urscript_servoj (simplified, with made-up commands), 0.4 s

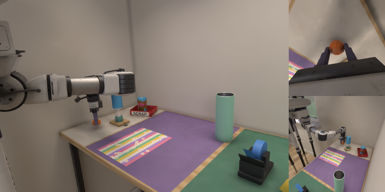R joints 34 84 -96 105 -97 85 -64, 701 160 840, 0 0 -100, 70 72 0, 46. Torso joints 657. Base. Camera -19 -624 1232, 82 52 -25, 52 -85 -7
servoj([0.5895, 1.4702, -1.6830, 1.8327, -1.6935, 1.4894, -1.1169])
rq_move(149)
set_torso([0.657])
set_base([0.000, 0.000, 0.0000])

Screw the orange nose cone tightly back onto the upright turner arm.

servoj([0.6514, 1.5824, -1.5293, 1.8539, -1.5454, 1.6058, -1.5015])
rq_move(171)
set_torso([0.658])
set_base([0.000, 0.000, -0.0001])
